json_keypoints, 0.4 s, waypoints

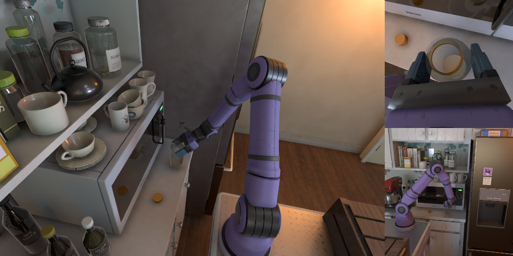R 584 -423 133, 74 35 -58, 42 -91 0, 71. Camera 424 334 866, 10 -79 -61, -98 -18 8
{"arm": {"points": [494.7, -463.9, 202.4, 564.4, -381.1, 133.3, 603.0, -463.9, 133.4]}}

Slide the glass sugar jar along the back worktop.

{"arm": {"points": [490.7, -450.5, 190.7, 540.0, -356.6, 121.5, 591.9, -419.0, 121.3]}}
